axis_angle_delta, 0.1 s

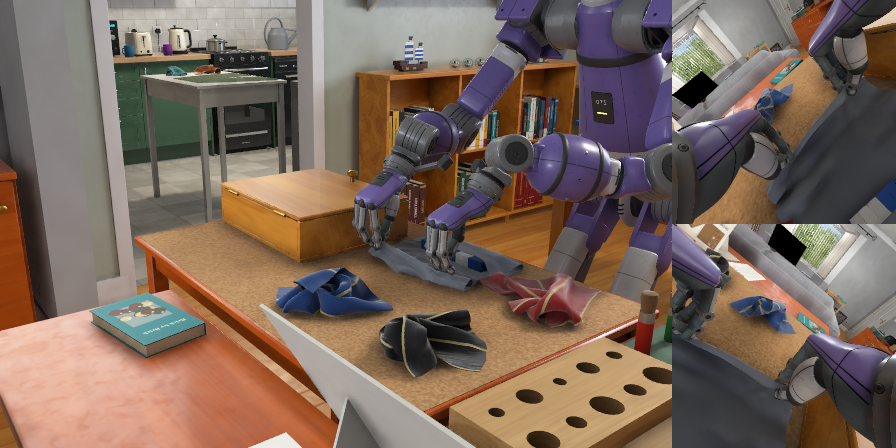R 618 -67 818, 7 0 -100, 99 10 7, 0, tips 15 38 125, 22 51 126, 3 46 125, -12 47 122. L 588 90 815, 6 0 -100, -98 17 -6, 0, tips 16 -52 119, 23 -55 125, 4 -50 123, -13 -49 122. Base. Camera 1370 905 1239, -53 -79 -30, -83 56 -1

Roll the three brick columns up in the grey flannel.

right position: 0.0 0.0 0.0; gripper: 0.0; thumb: 0.4 3.2 -1.6; index: -0.3 -2.1 -1.0; middle: 0.2 -0.8 -0.5; ring: 0.0 0.0 0.0
left position: 0.0 0.0 0.0; thumb: 0.3 -1.4 -0.8; index: -0.4 1.7 -0.8; middle: 0.1 0.4 -0.2; ring: 0.0 0.0 0.0
base: 0.0 0.0 0.0
